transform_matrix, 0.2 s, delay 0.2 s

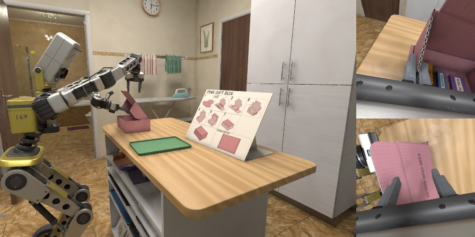R 519 59 250, 0 34 -94, 100 1 0, 62. L 488 149 111, 93 3 -35, 4 -100 2, 3. Base. Camera 167 -1319 319, 43 88 -18, 90 -44 0
right matrix: -0.011 1.000 -0.002 0.519 0.940 0.011 0.340 0.059 0.340 0.002 -0.940 0.250; gripper: 0.062
left matrix: 0.353 0.044 0.935 0.488 0.036 -0.999 0.034 0.149 0.935 0.021 -0.354 0.111; gripper: 0.003
base: 0.000 0.000 0.000

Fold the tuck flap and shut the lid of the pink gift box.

right matrix: -0.010 1.000 -0.001 0.507 0.940 0.010 0.342 0.058 0.342 0.003 -0.940 0.240
left matrix: 0.358 0.045 0.933 0.488 0.039 -0.999 0.033 0.149 0.933 0.025 -0.359 0.110
